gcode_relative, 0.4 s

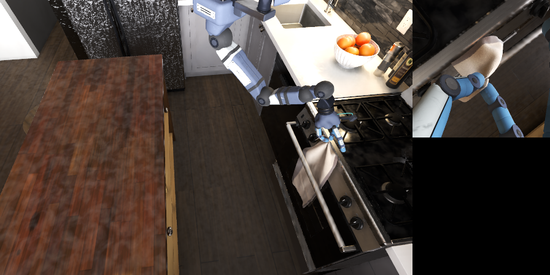R 599 121 1000, 46 9 -88, -38 -88 -29, 0, tips 0 -6 147, 90 0 145, -1 10 147, -90 0 145. Base. Camera 685 -704 1824, -44 40 -80, 67 74 0

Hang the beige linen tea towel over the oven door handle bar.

G91 G1 X-45.2 Y-67.0 Z-43.1 A-1.7 B-1.3 C-2.5 S0.0
